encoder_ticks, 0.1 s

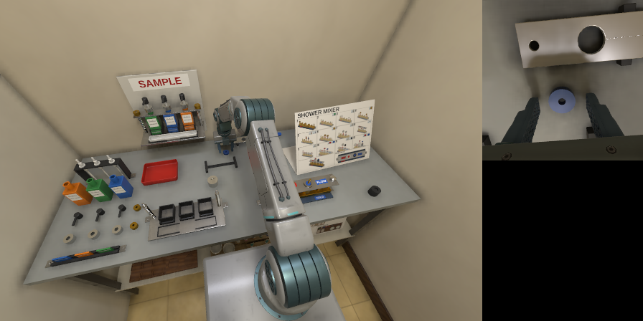R joints -1 60 10 68 -11 52 13, 703 71 24, 0 0 -100, 0 -100 0, 55. Torso joints 547. Base. Head -12 49. Camera 0 134 736, 65 -13 -75, -20 -98 0
2037,2736,2162,2822,1920,2643,2193,55,547,0,0,2048,1914,2602

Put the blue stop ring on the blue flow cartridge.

2036,2744,2160,2825,1920,2632,2194,55,547,0,0,2048,1914,2602
